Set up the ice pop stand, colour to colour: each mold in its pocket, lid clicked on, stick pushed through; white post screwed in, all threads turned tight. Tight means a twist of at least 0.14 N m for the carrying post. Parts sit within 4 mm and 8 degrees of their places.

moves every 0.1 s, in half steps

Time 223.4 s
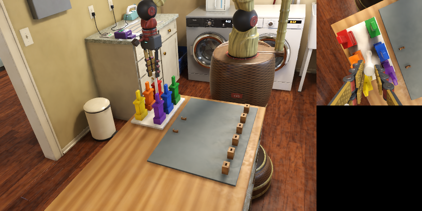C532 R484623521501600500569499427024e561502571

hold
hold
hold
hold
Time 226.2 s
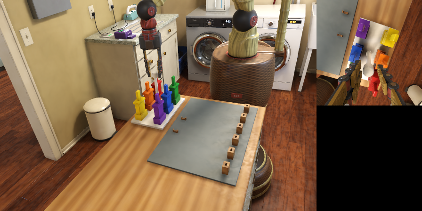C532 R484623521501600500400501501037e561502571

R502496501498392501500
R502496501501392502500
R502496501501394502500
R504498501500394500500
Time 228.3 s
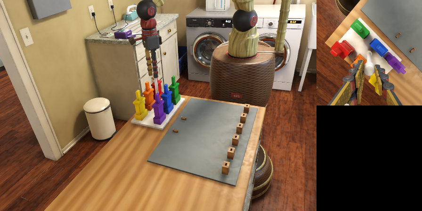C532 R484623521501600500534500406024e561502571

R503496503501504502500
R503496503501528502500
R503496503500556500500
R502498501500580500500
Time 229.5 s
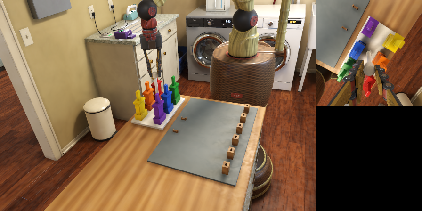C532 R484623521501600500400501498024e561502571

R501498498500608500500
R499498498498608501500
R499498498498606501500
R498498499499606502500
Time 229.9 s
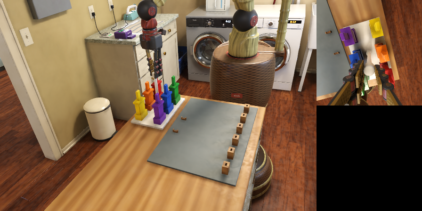C532 R485623521502600501430501571024e561502570

R498498499499608502500
R498498499499608502500
R498498499501608502500
R496498501501608502500
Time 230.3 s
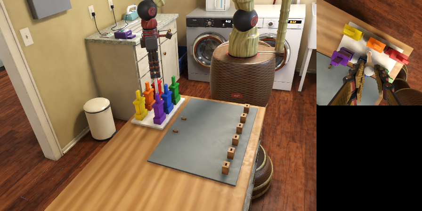C532 R485623521502600500504500600024e561502570

R496498501501608502500
R497498503501606502500
R497498503501606502500
R497498503501608502500
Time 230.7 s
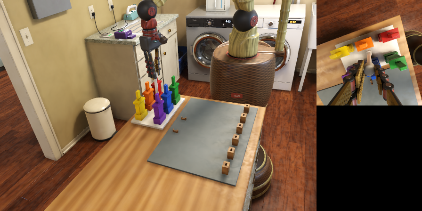C532 R485623521502600500575499566024e561502570

R497498503501608502500
R499498504501608502500
R499498504501608502500
R499498504502606499500
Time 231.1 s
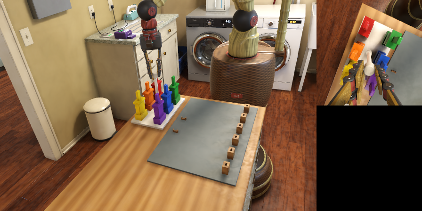C532 R485623521501600499600499500024e561502571

R499498504502606499500
R501498504501598502500
R502498506501582502500
R501496504500550500500
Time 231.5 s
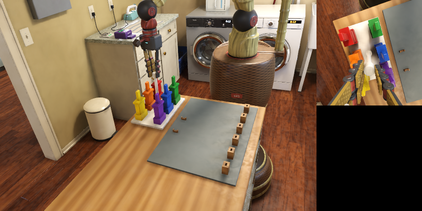C532 R484623521501600499575499434024e561502571

R501496504502518499500
hold
hold
R502496501500500500500
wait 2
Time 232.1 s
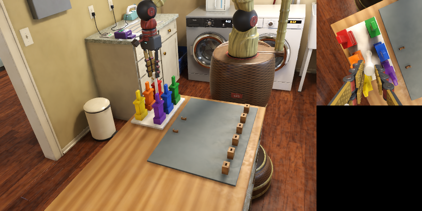C532 R484623521501600500569499427024e561502570

hold
R502496501500500500513
hold
hold
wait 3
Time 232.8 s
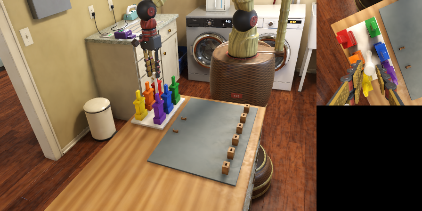C532 R484623521501600500569499428030e561502570

hold
hold
R504496501500498500500
R505496503501478502500
R503498503501450502500
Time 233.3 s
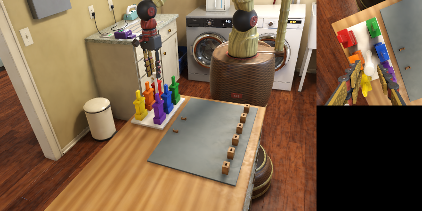C532 R484623521501600500571499429037e561502570

R503498503500424500500
R502496501500404500500
R502496501498396501500
R502496501500394500500
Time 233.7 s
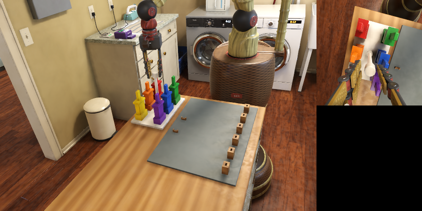C532 R484623521501600500600499493037e561502571

R502496501500392500500
R502496501500392500500
R502496501500394500500
R502496501500394500500
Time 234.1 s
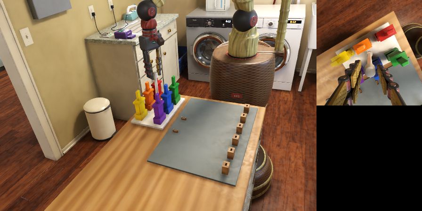C532 R484623521501600500573499568037e561502570

R504496501500392500500
R504498501500392500500
R502496501500394500500
R502496501500394500500
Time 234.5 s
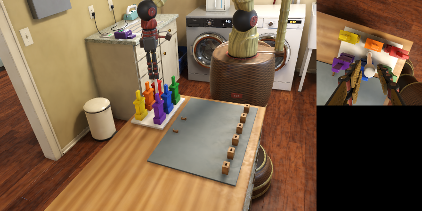C532 R484623521501600500501500600037e561502570

R502496501500392500500
R502498501500392500500
R502496501500394500500
R502496501500394500500
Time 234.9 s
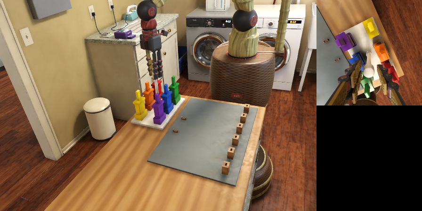C532 R484623521501600500428500570037e561502570

R502496501498394501500
R502496501498394501500
R503496503500392500500
R503496503501392502500
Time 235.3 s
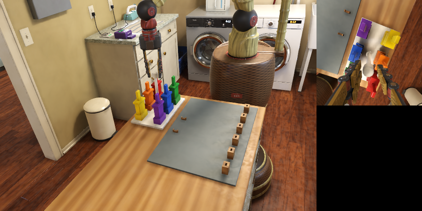C532 R484623521501600500400501496037e561502571

R504498501501394502500
R504496501500394500500
R502496501500392500500
R502496501500392500500
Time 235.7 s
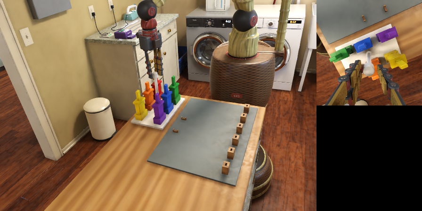C532 R484623521501600500427501432037e561501571

R502498501500394500500
R502496499500394500500
R502496501500402500500
R504496501498414501500
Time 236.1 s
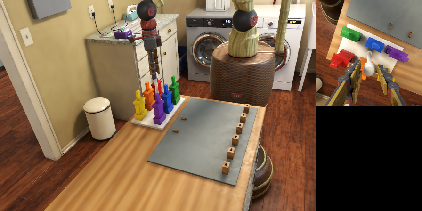C532 R484623521501600500507500400037e561502570

R504496501498442501500
R502496501500476500500
hold
hold
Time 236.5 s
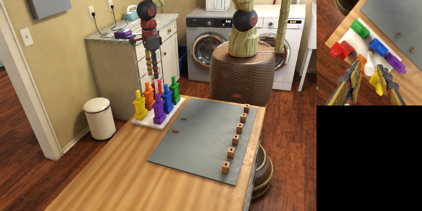C532 R484623521501600500533500406037e561502570

R502496501501500502475
hold
hold
hold
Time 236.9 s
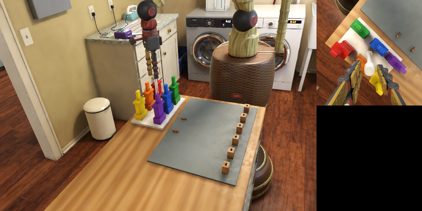C532 R484623521501600500533500406037e561501570

hold
hold
hold
hold
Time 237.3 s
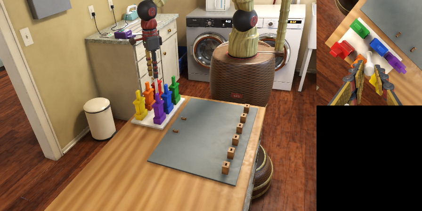C532 R484623521501600500533500406024e561501570

R503496503500502500500
R503496503500522500500
R503496503500550500500
R503496503500576500500
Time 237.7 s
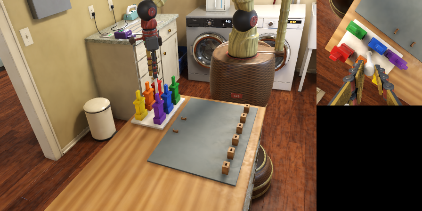C532 R484623521501600500515500401024e561501570

R502496501500596500500
R504496501500606500500
R504496501500608500500
R502496501498608501500
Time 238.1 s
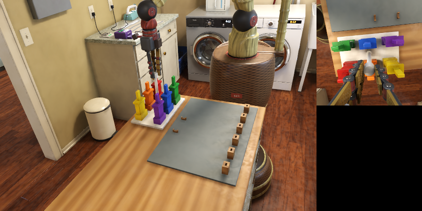C532 R484623521501600501442501418024e561501570

R502496499498608501500
R502496499498608501500
R502496499498608501500
R501496498500608500500
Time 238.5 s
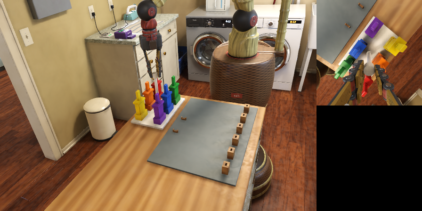C532 R484624521501600500401501486024e561502570

R501496498501608502500
R499496498501608502500
R499496498499608502500
R499496498499608502500
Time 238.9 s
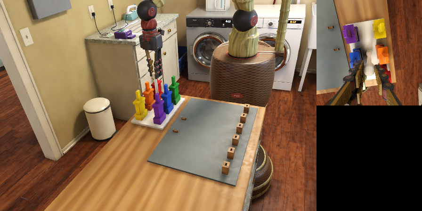C532 R485624521502600501422501563024e561502570

R498496499499608502500
R498496499499608502500
R498496501501608502500
R496496501501608502500
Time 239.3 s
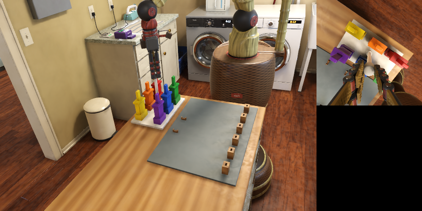C532 R485624521502600500493500600024e561502570

R496496501501608502500
R496496501501608502500
R497496503501608502500
R497496503502608501500
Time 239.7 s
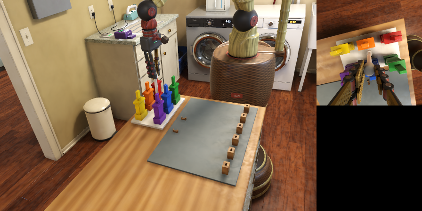C532 R485624521502600499568499573024e561502570

R499496502502608501500
R499498504502600501500
R499496504501588502500
R499496504500568500500
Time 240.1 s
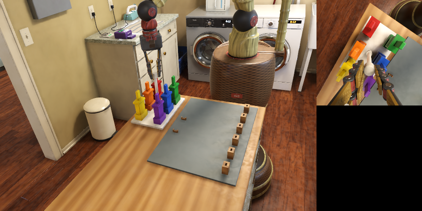C532 R485624521501600500599499515024e561501570

R499496504500544500500
R501496504500530500500
R501496504500528500500
R501496504500528500500
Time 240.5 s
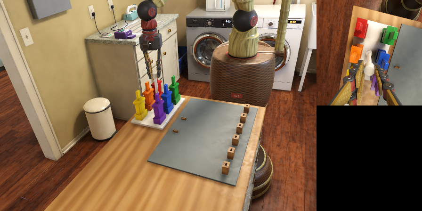C532 R484624521501600500598499479024e561501570

R501496504500528500500
R501496504500528500500
R501496504500528500500
R501496504500520500500
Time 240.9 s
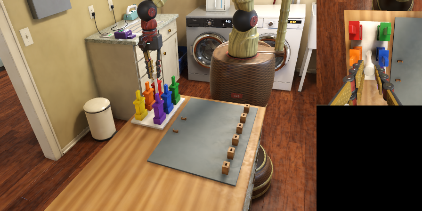C532 R484624521501600500592499462024e561501570

hold
hold
R501496504501500502520
hold
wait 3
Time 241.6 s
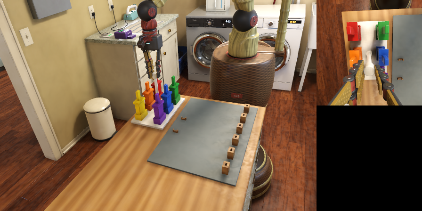C532 R484624521501600500590499456023e561501570

hold
hold
hold
hold
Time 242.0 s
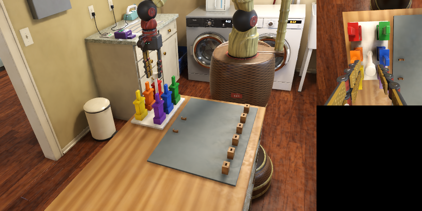C532 R484624521501600500590499456043e561501571

hold
hold
R502476501
R503448503
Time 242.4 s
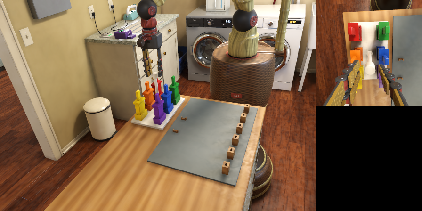C532 R484621521500600500590500456044e561501571

R508422506500500500500
R517408510
R532410521
R550424533
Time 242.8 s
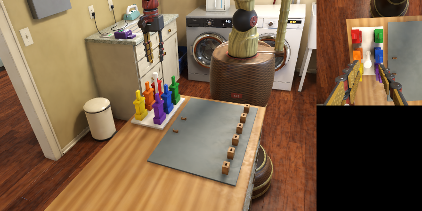C532 R489603524500600500590500456044e570495576

R555446537
R547462531
R530480519
hold
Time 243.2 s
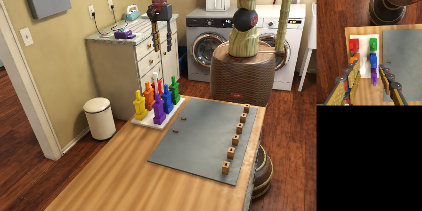C532 R497596530500600500590500456044e580490582

hold
hold
hold
hold
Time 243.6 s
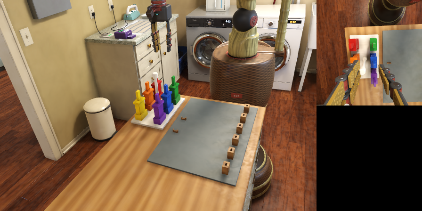C532 R496596529501600500590499456044e580490582

hold
hold
hold
hold
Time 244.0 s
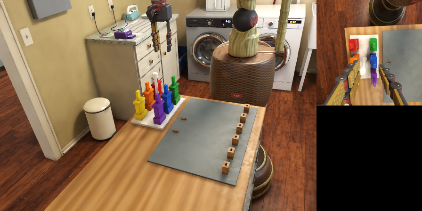C532 R497596529501600500590499456044e580490582

hold
hold
hold
hold
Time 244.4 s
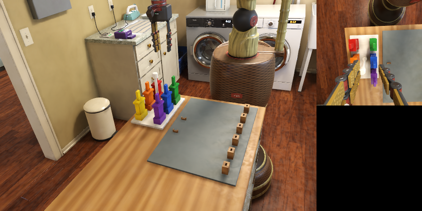C532 R497596529501600500590499456044e580490582

hold
hold
hold
hold
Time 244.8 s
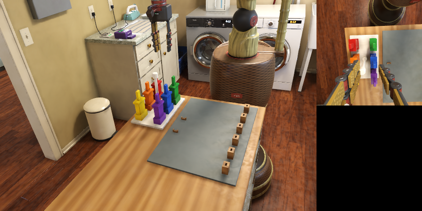C532 R497596529501600500590499456044e580490582

done
